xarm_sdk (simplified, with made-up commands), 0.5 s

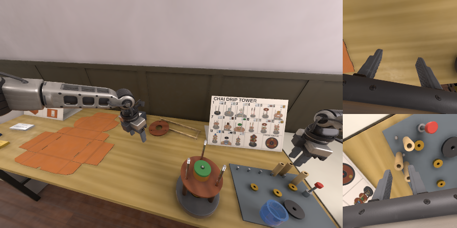R 533 -428 127, 0 0 -100, -98 18 0, 33. L 483 260 167, 14 0 -99, -35 -94 -5, 67. Base. Camera 127 19 550, 82 18 -54, 21 -98 0
right.set_servo_cartesian([532.9, -427.9, 126.5, 179.9, -0.2, -100.3])
right.set_gripper_position(251)
left.set_servo_cartesian([483.3, 259.6, 166.6, -177.3, -7.7, -20.9])
left.set_gripper_position(514)
base.move(0.0, 0.0, 0.0)

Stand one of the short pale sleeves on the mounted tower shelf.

right.set_servo_cartesian([534.6, -429.4, 123.7, 179.9, -0.2, -100.8])
left.set_servo_cartesian([483.2, 259.9, 162.3, -177.2, -7.7, -20.9])
base.move(0.3, -0.1, 0.0)
